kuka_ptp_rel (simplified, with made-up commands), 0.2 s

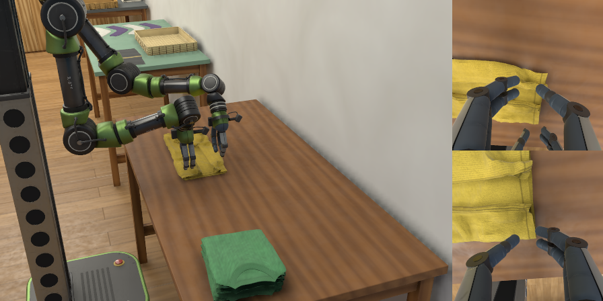R joints 7 -7 112 41 -104 94, 417 -188 62, 2 0 -100, -1 -100 0, 26, tips 0 -22 146, 12 21 147, -12 21 147. L joints -33 29 66 34 -74 120, 550 -159 74, -1 0 -100, -1 -100 0, 26, tips 0 22 145, 12 -21 146, -12 -21 146. Torso joints 671. Base. Camera 62 -1770 876, 27 86 -43, 95 -31 -3

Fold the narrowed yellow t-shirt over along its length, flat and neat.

R: PTP_REL {A1 0.03, A2 -0.07, A3 -0.47, A4 -0.08, A5 0.39, A6 -0.40}
R: GRIP(25.8)
L: PTP_REL {A1 -0.86, A2 1.61, A3 -3.70, A4 0.21, A5 1.91, A6 -0.28}
L: GRIP(26.2)
